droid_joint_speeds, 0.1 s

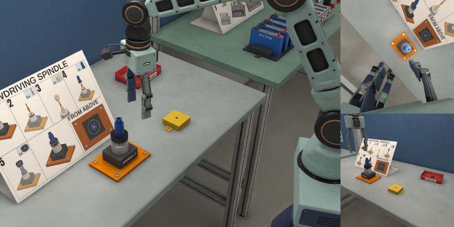R joints 12 26 13 85 -6 69 139, 555 -24 245, 0 0 -100, 67 -74 0, 80. Torso joints 381. Camera 259 983 977, 16 -79 -59, -97 -22 3

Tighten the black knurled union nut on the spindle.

done
